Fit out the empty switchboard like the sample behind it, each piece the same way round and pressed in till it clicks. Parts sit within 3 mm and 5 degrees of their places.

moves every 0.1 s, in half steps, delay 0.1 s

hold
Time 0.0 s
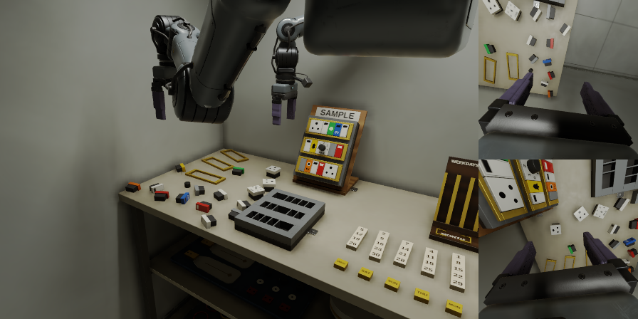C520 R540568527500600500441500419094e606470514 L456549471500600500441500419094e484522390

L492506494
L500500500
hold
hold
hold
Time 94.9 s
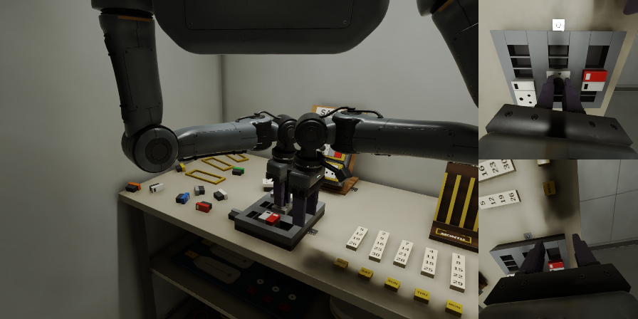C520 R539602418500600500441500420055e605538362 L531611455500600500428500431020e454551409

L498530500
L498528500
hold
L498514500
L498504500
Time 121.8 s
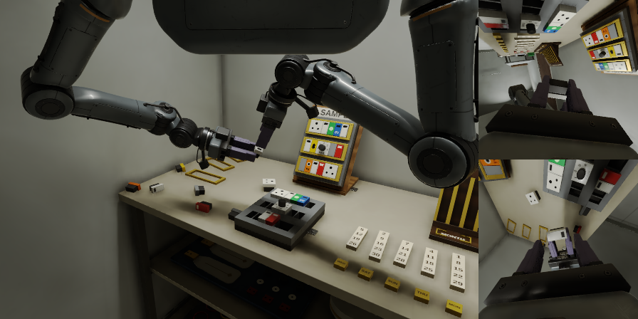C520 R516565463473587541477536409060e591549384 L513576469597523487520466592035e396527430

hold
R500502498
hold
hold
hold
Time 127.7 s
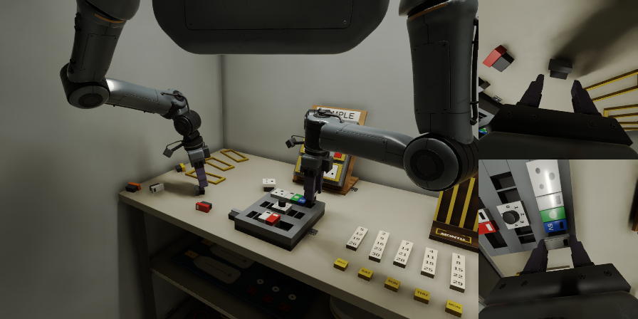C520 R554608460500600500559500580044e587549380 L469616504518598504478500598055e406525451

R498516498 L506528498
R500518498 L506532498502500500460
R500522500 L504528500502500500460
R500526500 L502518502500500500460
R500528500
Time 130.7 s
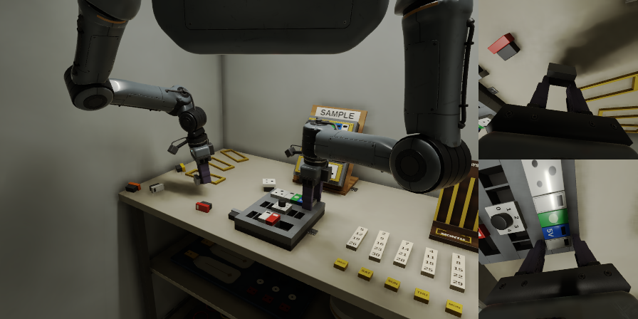C520 R553615460500600500559500581055e580549378 L472613502512599503461502592035e410527452

L537484479471422519500e565474576
L541488473467418515500e553446588
L543486472462414511500e545444576
R500492500 L545484470460410505500e532456553
R500478500 L551482470460410497500e511464532
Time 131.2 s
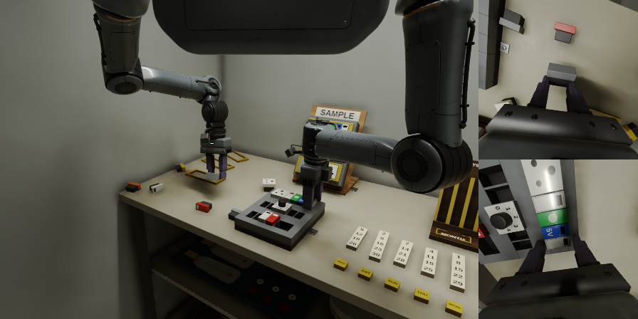C520 R553615460500600500559500581055e580549378 L483608495502598479408511538035e425519471

R494458504502492500500 L557482472462412489500e486474512
R488440510504482498505 L559482476463412483500e465502483
R477432521510460494500 L559482478467414475500e444530450
R463430531516434491500 L561482482473414471500e431542426
R459440531518430495500 L550484488481426473500e435542418
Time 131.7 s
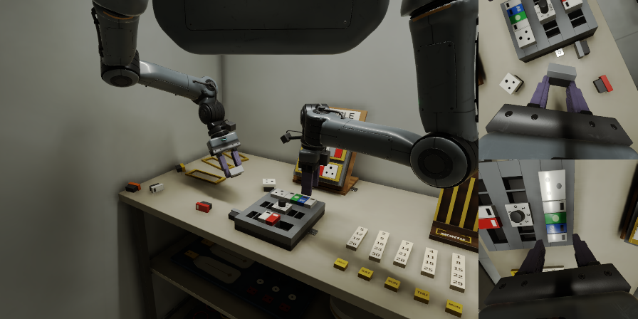C520 R551602463502600505544495590055e593548385 L499603488540583462414519452035e420517470

R463454527516440499500 L542484493489440474500e455554406
R467462525514446500500 L536486495493450476500e482574387
R467460525514446500500 L532490495495450476500e503582370
R463454529516440503500 L534490497497446474500e511574356
R457452530518434505500 L534488497501440474500e511556354
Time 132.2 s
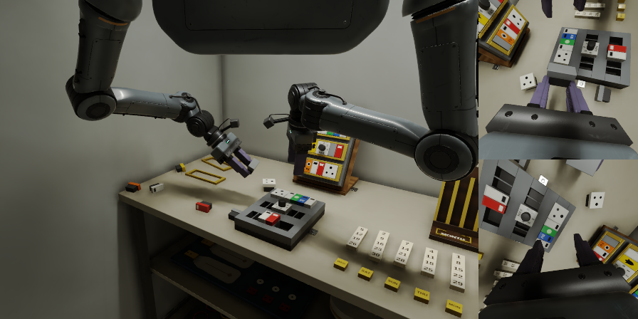C520 R541588471497598520486479597060e596548390 L511598486574566486460526412035e411534442

R453456528518434507500 L538484497505434472500e515540347
R455466530514438508500 L544480498511426468500
R463484525510452508500 L542478501517422467500
R479502517506472504500 L538478499521422471500
R490508508504488500500 L530480499521432477500
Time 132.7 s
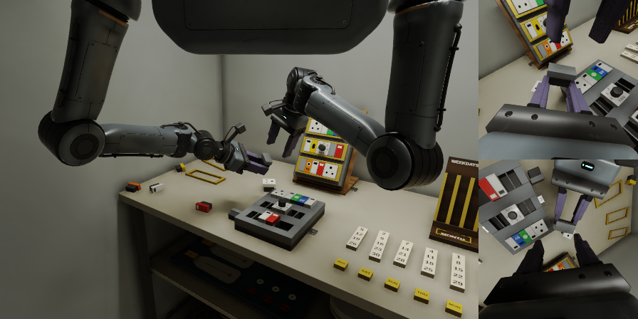C520 R528578479476593527439464570060e568550381 L521594485581542541529533410035e420545399

L522486497518450485500
L512490500512472494500
L504494500506488498500
hold
hold
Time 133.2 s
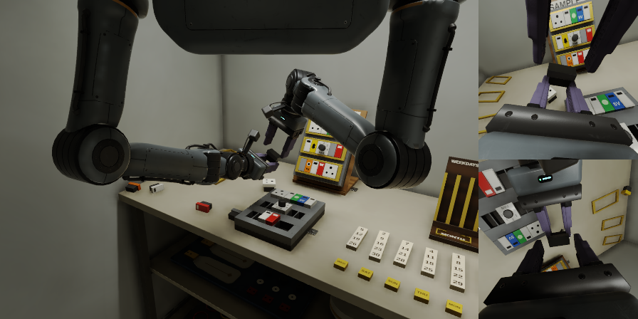C520 R527579480474593527435463566060e565550381 L525590485562525574565538434035e439544378

hold
hold
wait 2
R498508502
R496514504
R494520504500502502500
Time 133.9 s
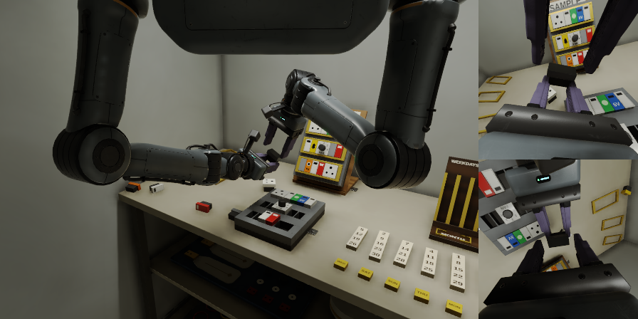C520 R527579480474593527435463566060e565550381 L526590485562525574565538434035e439544378

R494522506
R496518504 L500500500
R496512504500500500460
R498506502500500500460
R500502500500500500460
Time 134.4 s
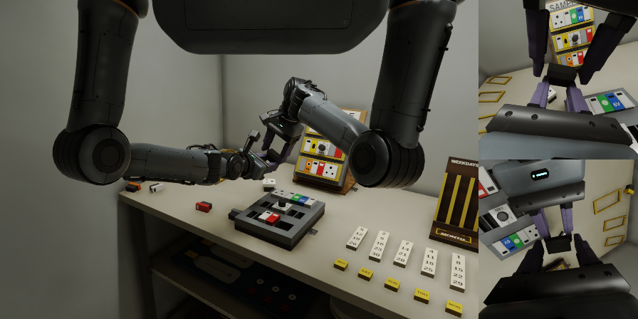C520 R526584481474593527436462567060e562549380 L526590485562525574565538434035e439544378

hold
R500500500500500500460
R500500500500500500460
R500500500500500500490 L500500500500500500517
R500500500500500500490
R500500500500500500490
hold
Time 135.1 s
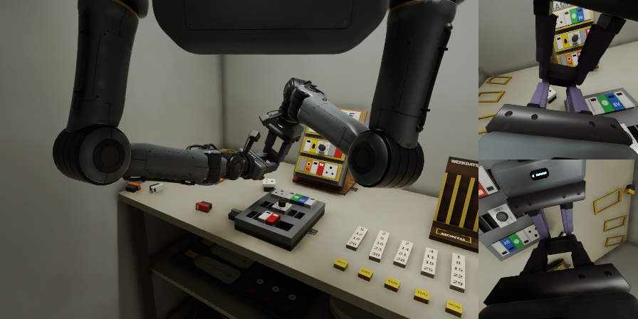C520 R526585481474593527436462567044e562549380 L526590485562525574565538434035e439544378

hold
hold
hold
L492498490
R500498498500498500500 L481492481
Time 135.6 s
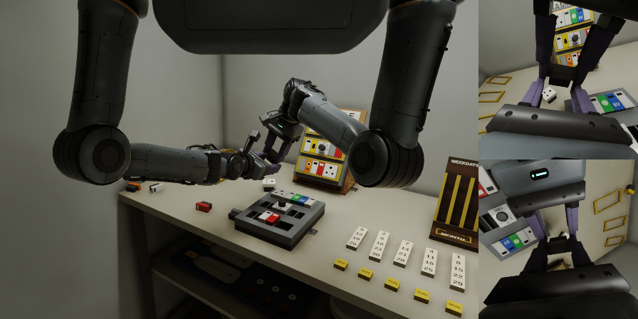C520 R526585481474593527436462567044e562549380 L526590485562525574565538434052e439544378

R502496492500492498500 L467484467496498502500
R505494484498484496500 L453476460490494504503e460470455
R513502468494460492500 L435466468476486511500e468462445
R516514451492434488500 L419460487461476517500e492462442
R518526441491420484500 L408476501445468524500e519478459
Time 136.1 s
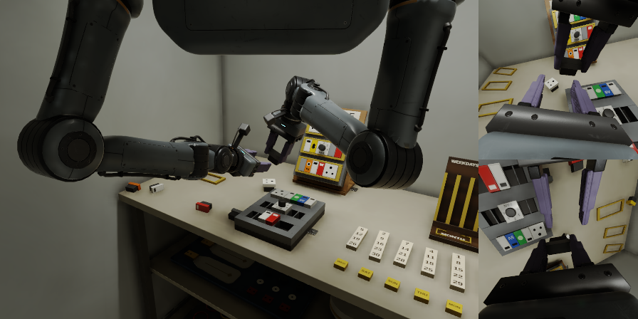C520 R527584477473594521424466556044e559548378 L515585477556535575567534434052e431537367

R522534439493412480500 L400498507433464528500
R524538439497404478500 L400530507429466526500
R526540439501400478500 L402564503427470525500e578540543
R526540439505400478500 L414590501433476520500
R526540441509402480500 L432604498442482514500
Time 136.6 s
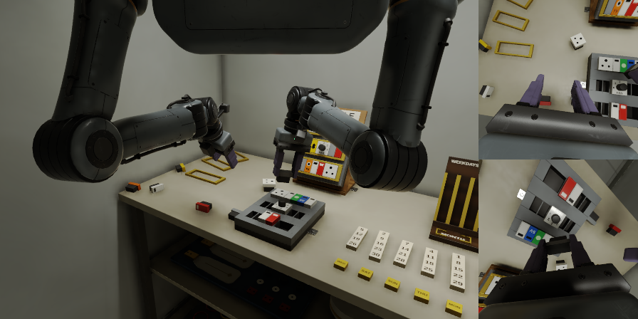C520 R533593460484599497404484477044e562548374 L487589477522585549580513441055e443539366

R520544453510418486500 L446602500456488512500
R513548466508440490500 L462592499470492509500
R507542480506464496500 L478566501482496505500
R504532492502486500500 L492540500
R500518498 L498518500
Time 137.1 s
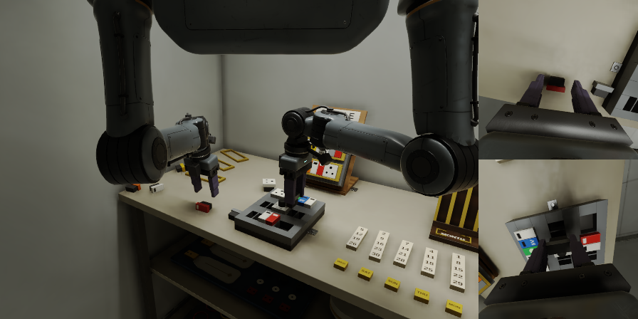C520 R538606449500600500440500420044e582547371 L475614477510598516585500448055e456546380

R498504500500500500500
L500500500
hold
R500500500
hold
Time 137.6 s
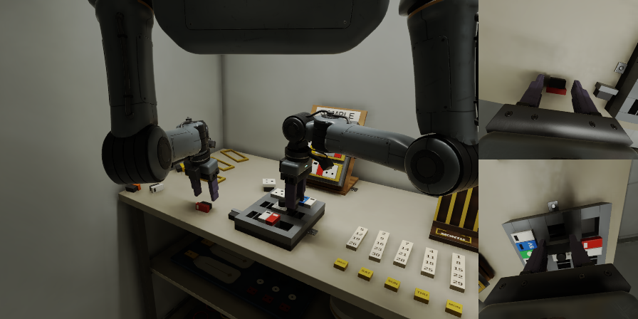C520 R538608449500600500441499419044e583547372 L474616477510598515585500448055e457546380

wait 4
L500500502
hold
hold
hold
R500506500 L500508500
R502512500502500500500 L500518502
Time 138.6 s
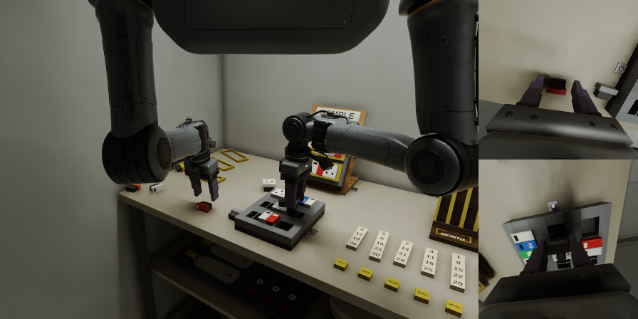C520 R538608449500600500441499420044e583547372 L474616477510598515585500448055e457546381

R502516500 L502528504
R502518500 L504534504500500502460e498504510
R500522500 L502528504500500502460e494504510
R500526500 L498518504500500500460e500502506
R500528500
